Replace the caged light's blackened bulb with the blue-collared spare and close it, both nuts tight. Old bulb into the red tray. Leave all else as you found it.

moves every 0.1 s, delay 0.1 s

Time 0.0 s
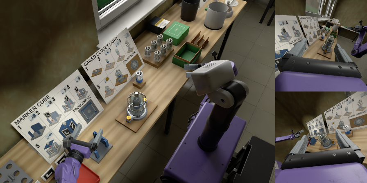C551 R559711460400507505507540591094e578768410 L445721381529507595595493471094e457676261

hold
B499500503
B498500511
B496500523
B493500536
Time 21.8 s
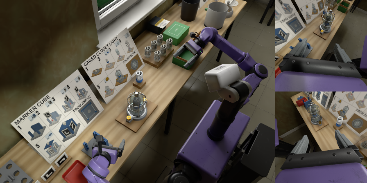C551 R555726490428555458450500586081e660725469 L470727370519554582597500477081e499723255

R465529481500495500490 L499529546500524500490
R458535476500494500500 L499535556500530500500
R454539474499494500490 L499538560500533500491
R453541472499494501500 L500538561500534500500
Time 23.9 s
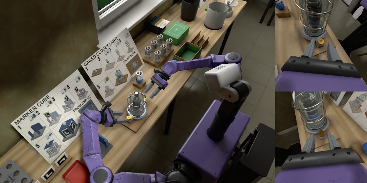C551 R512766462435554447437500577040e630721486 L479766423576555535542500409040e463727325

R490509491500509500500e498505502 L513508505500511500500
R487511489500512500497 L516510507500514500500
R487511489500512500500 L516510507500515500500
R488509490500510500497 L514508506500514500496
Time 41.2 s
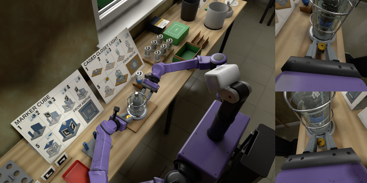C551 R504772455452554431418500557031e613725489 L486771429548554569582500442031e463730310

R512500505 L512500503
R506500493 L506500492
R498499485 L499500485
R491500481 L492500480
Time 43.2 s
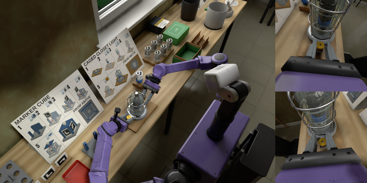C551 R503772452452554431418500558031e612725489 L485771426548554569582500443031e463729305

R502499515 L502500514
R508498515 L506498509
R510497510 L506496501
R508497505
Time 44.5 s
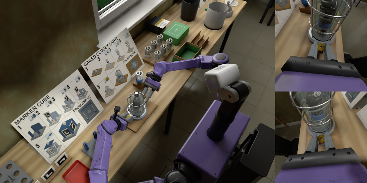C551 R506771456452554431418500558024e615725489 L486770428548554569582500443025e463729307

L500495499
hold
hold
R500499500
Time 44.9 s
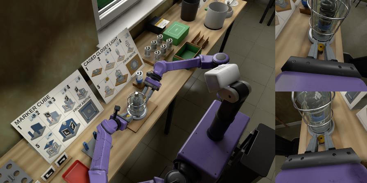C551 R506769456452554431418500558024e615724489 L485769428548554569582500443025e463728307

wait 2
R500498500 L500498500
R500497500 L500496500
R502494499 L501493499
R505492498 L503492496
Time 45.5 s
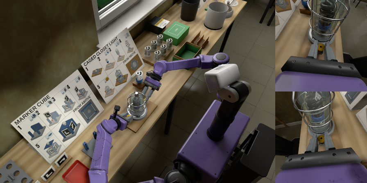C551 R506769456452554431418500558024e615724489 L485768428548554569582500443025e463728307

R515493496 L509493488
R524497494 L515497479
R530504492 L518503474
R531510491 L519510474
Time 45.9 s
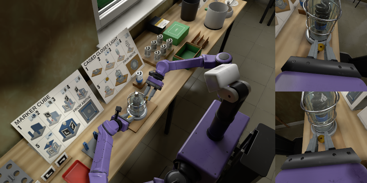C551 R511767455451554432419500558024e621724488 L489767423548554569582500443025e464727301

R525519492 L516518479
R519525495 L512525484
R512526497 L508526489
R508523498 L505523493
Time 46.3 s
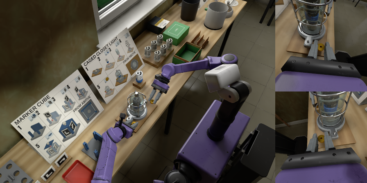C551 R518774453451554431418500558024e627725487 L493773417548554569582500443025e466729296

R504516499 L502516497
R502510499 L501510499
L500505500
hold
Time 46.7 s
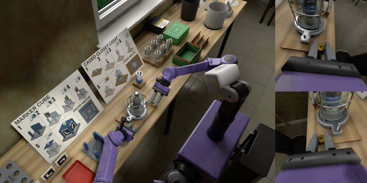C551 R519778452452554431418500558024e627726487 L494778416548554569582500443025e466730296

hold
hold
R500501500500500500514 L500500500500500500513
hold
hold
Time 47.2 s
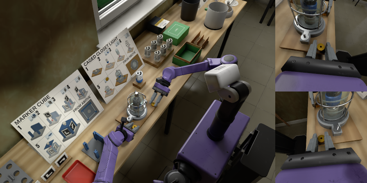C551 R519778452451554431418500558038e627726487 L494778416548554569582500443038e466730296

hold
R501497501 L499498498
R503494503 L498495497
R505486507 L496488493
R507476511 L493480489
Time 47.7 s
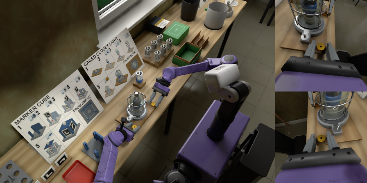C551 R520777453451554431418500558038e628726486 L493777416548554569582500443038e466730295

R505465513500503500500 L490474488500500500509
R500455510501508499500 L488470490500499500500
R493448505501513499500 L487470496499498500514
R485442499502517499500 L486470502499497501500
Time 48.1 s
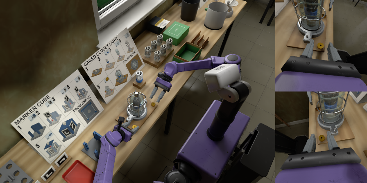C551 R521767456449555434421500561038e632723485 L490769412548554569582500443060e467727291

R478440494501518499500 L486471506499496501514
R472440489501517499500 L486471509499495501500
R468444483501514499500 L486472510499495501514
R463449477501510499500 L486473510498495501500
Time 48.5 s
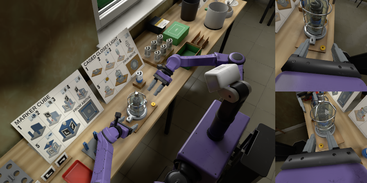C551 R514748455438557445434500575038e631718485 L486760414544556570585500447088e467723292

R461457473500507500500 L487476509498496501505
R461467471 L490481507499497500500
R465480473500502501497 L494488504500498500500
R470493477500501500497 L497493502
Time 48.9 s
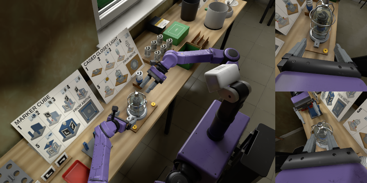C551 R502735447435557450439500580038e619712487 L482753417541557571587500450094e466721294

R477502482 L499497501500499500500
R484507488
R490506493
hold
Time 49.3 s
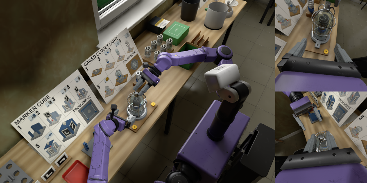C551 R495735441435558451440500580035e612710488 L482752417540557571587500451094e466720294

R498502498500500501500
hold
R500500500500500501465
R501500500500500500500
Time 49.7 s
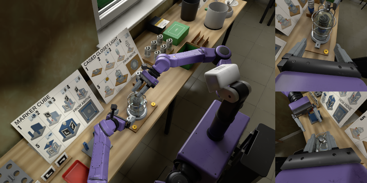C551 R494736441434557451440500580035e611711488 L482752417540557571587500451094e466720294

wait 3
R500500500
hold
hold
R500496500500500500504
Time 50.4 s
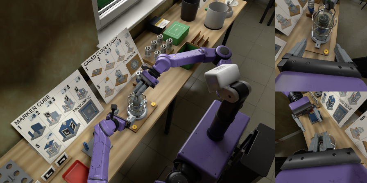C551 R494736441434557451440500580017e611711488 L482752417540557571587500451094e466720294

R500490500
R500478500
R500464500
R500448500
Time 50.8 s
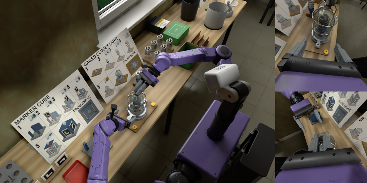C551 R494731441435557451440500580017e611709488 L482752417540557571587500451094e466720294

R500436500
R501428499
R502427500
R506432504
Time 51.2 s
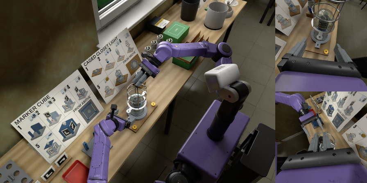C551 R494710441435558451440500580017e609702486 L482752417540557571587500451094e466720294

R512443511
R523461524
R534480536
R543497546
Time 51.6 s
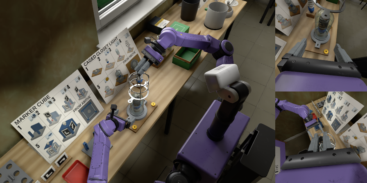C551 R500696446434557451440500580017e612698485 L482752417540557572587500451094e466720294

R548507550 L501500501
R549517551 L503500504
R547525549 L505500509
R544534546 L510500519
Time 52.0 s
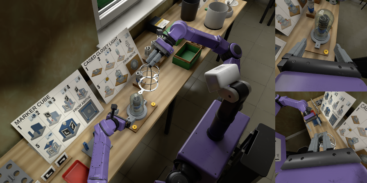C551 R515699462434557451440500580017e626706485 L482752418540557572587500451094e466720295

R541542543 L515500527
R537550539 L519500534
R534555535 L520500537
R528560529 L520501537
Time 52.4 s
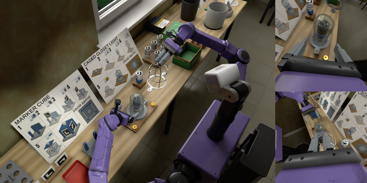C551 R527713475434557451440500580017e638714482 L487752427540557571587499451094e463719304

R522563522 L520502535
R514565515 L519506533
R509564508 L517511530
R504555504 L515515527
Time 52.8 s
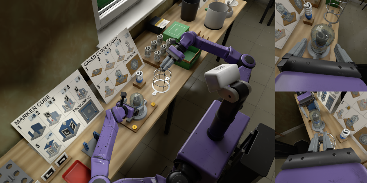C551 R533735481434557451440500580017e645720479 L494754439540558571587499451094e462718316

R502543501 L513517524
R501528500 L511515519
R501516500 L508511514
L505507508
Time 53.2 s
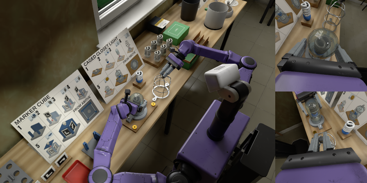C551 R533745481434557451440500580017e647722478 L497758445540557571587499451094e462720323

R500503499
R500501499
L500500500500500500494
hold
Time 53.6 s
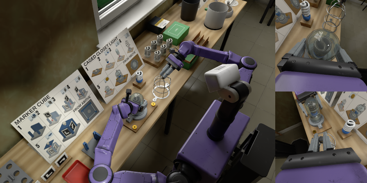C551 R533745481434557451440500580017e647722478 L498759446540557572587500451088e462720324

L500500500500500500494
hold
L500500500500500500494
hold
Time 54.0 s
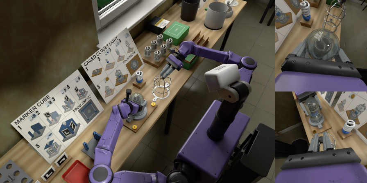C551 R533745481434557451440500580017e647722478 L498759446540557571587500451083e462720324

L500500500500500500494
hold
hold
R500501500500500500528
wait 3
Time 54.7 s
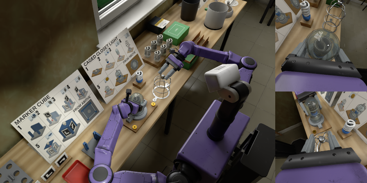C551 R533745481434557451440500580045e647722478 L498759446540557571587500451083e462720324

R501496500 L500497500
R502490501 L500493500
R503480503500499499500 L500481500
R503469505502498499500 L500464500
R497468508507494496504 L500447500
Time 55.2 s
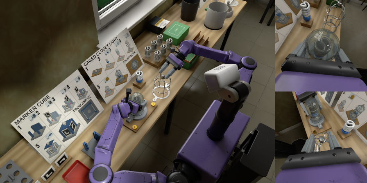C551 R534742482435557451440500580045e647722479 L498756446540557571587499451083e462718324

R485476511514488492500 L500434499
R471491515522481487505 L499431496
R458503518530474483500 L497434492
R451511521535470481505 L493448480
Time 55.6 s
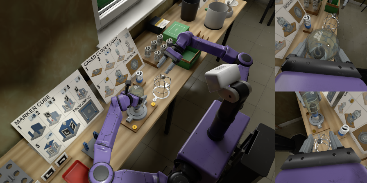C551 R529735486447570452429494570054e632714485 L498737446540558571587500451083e463710323

R447515522537469479500 L487467465
R447516523538469479505 L482487450
R448516523537470480500 L479504440
R453518522533472482500 L478517437
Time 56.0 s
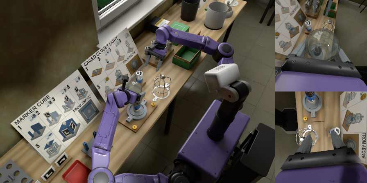C551 R511740494482595475407492535064e601700485 L493727433540557572588500452083e464709311

R461522519528477485500 L479527437
R473525515520484490500 L480536441
R484524510513490494500 L482543444
R493519505507495498503 L484549451
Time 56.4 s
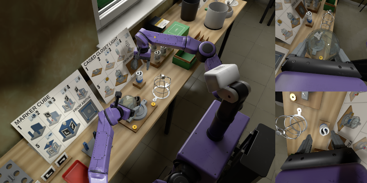C551 R501746498498600496401499514064e582697478 L486735416540557572588500452083e468716291

L487554459
L490559468
R500502501500500500500 L493562478
L497558487
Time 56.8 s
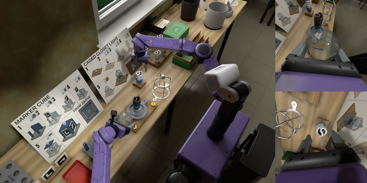C551 R500750499500600500401499511067e582698478 L482752403540557572587500451083e473722280

L499548493
L500535497
L500521498
L500511499
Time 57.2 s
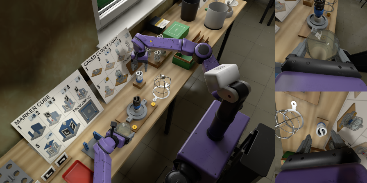C551 R500750499500600500401500511067e581698478 L481766401540557572587500451083e473725280

hold
hold
hold
hold
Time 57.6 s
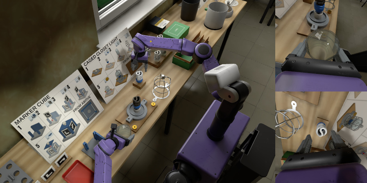C551 R500750499500600500401500511067e581698478 L481768401540557571587500451083e473725280

L500500500500500500511
hold
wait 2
L500497499
L498491496
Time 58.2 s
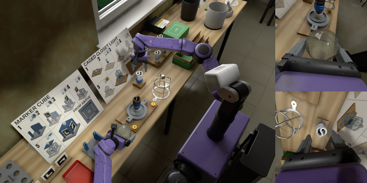C551 R500750499500600500401500511067e581698478 L481768401540557571587500451094e473725280

L496481492
L493469486
L492461485499500501500
L492456486498500502500
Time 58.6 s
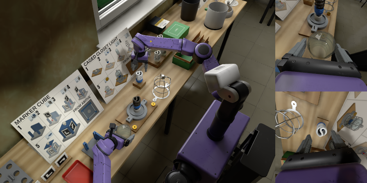C551 R500750499500600500401500511067e581698478 L480761398540558572587500452094e475723276

L497457497494501504500
L504460512489501506500
R500500500 L512467527485505509500
L517473537482509512500
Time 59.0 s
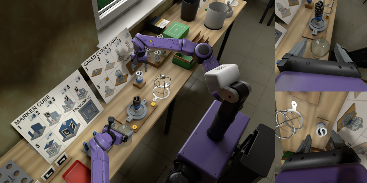C551 R500750499500600500401500511067e581698478 L480747400537568563586500449094e473719281

L519480541482517515500
L520486541483525517500
L519492540484533518500
L518496539485539518500
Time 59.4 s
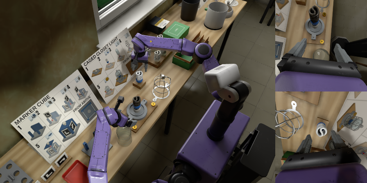C551 R500750499500600500401500511067e581698478 L486742413537584538569503427094e465708305

L517499539486543519495
L516500539488545520500
L515500539491546521494
L513499540495546523500
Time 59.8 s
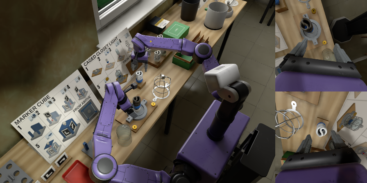C551 R500750499500600500401500511067e581698478 L491743424531594513532502405083e468697333

L512499541498546523494
L511499542500546523500
L510500538501542521494
L508499531501534517500
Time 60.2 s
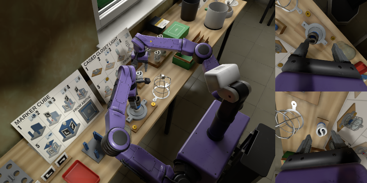C551 R500750499500600500401500511067e581698478 L495742438508600500477502403071e480690353

L505500521501523512493
hold
L500500505
hold
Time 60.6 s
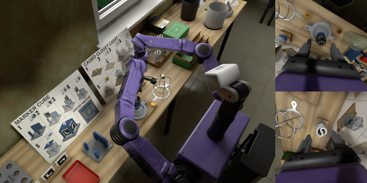C551 R500750499500600500401500511067e581698478 L496742442500600500463500407064e485689359

hold
hold
R500503500 L501504500
R500507500 L501509500
R499515500 L501518499
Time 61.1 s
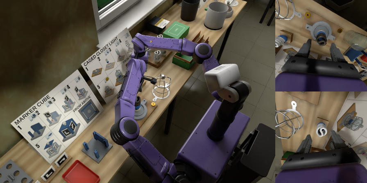C551 R500751499500600500401500511067e581698479 L496743442500600500463500407064e485689359

R499522500500500500496 L500526500500500500497
R499528499 L500534500
R499531499 L500538500
R500533499e501519507 L501540499
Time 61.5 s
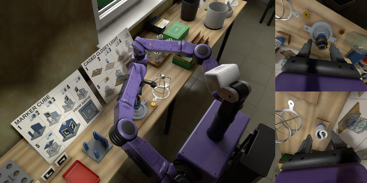C551 R500759499500600500401500511063e581701480 L496752442500600500463500407061e483693359

R500533500500500500496e501518506 L500539499500500500497
R500534500 L500533500
R500533500 L500525500
R500527500 L500514500
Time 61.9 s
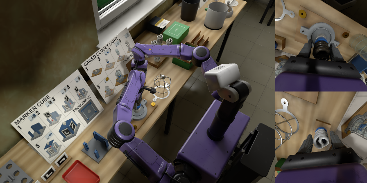C551 R499769499500600500401500511059e581707481 L496763442500600500463500407058e481698360

R500519500
R500511500
hold
hold
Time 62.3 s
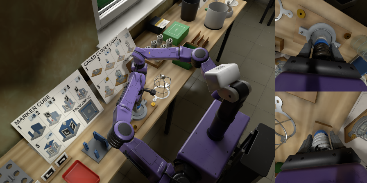C551 R499774499500600500401500511059e581709482 L496765442500600500463500407058e481699360

R500501500500500500494 L500500500500500500494
hold
R500500500500500500494
R500500500500500500494 L501500500500500500494
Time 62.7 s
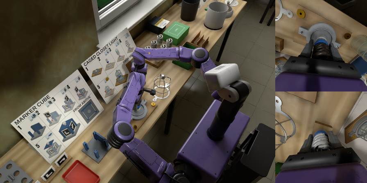C551 R500775499500600500401500511051e581709482 L496765442500600500463500407052e481699360

R500499499500500500494
R500500499500500500494 L501500500500500500494
hold
R500500500500500500494
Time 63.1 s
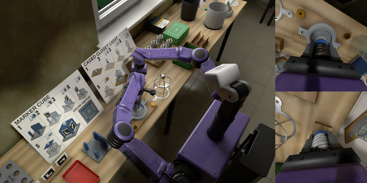C551 R499775499500600500401500511045e581709482 L496765442500600500463500407044e481699360

R500500500500500500494 L501500500500498500500
L501500500500485500494
L501500500500468500500
L501500500500450500500
L501500500500437500500
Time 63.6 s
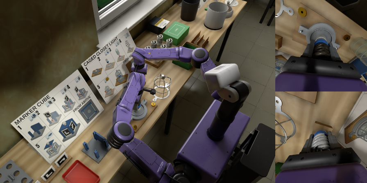C551 R499775499500600500401500512044e581709482 L496765442500600500480500402044e480699360

L501499500500430500500
L501499500500426500500
L501499500500426500500
L501499500500426500500
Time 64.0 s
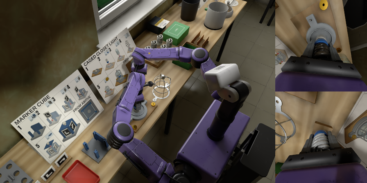C551 R499775499500600500401500512044e581709482 L496765442500600500551500414044e480700360

L501499500500426500500
L501500500500426500500
L501499500500426500500
L501499500500426500500
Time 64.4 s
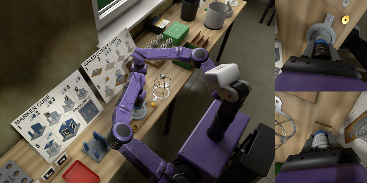C551 R499775499500600500401500512044e581709482 L496765442500600500597500477044e480701360

L501499500500426500500
L501499500500426500500
L501499500500426500500
L501500500500426500500
